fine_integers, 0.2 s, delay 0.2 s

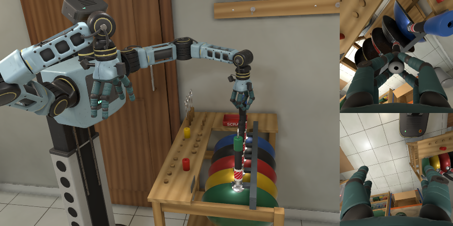R 370 -271 494, 0 0 -100, 0 100 0, 112, tips 19 -66 131, 19 66 131, -19 66 131, -19 -66 131. L 540 406 228, 0 0 -100, 52 85 0, 7, tips 20 10 129, 19 -12 129, -19 -10 129, -19 8 129. Base. Camera 947 -973 847, -45 80 -40, 88 46 -8
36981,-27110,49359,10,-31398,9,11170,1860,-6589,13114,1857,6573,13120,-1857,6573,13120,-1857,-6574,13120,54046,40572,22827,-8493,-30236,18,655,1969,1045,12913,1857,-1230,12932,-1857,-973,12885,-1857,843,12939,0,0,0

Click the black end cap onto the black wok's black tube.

36925,-27153,49344,6,-31405,1,11170,1860,-6583,13117,1857,6567,13123,-1857,6567,13123,-1857,-6567,13122,54082,40583,24226,-8471,-30266,-15,2763,1892,2343,12969,1857,-2502,13004,-1857,-2266,12970,-1857,2344,13014,-9,21,1
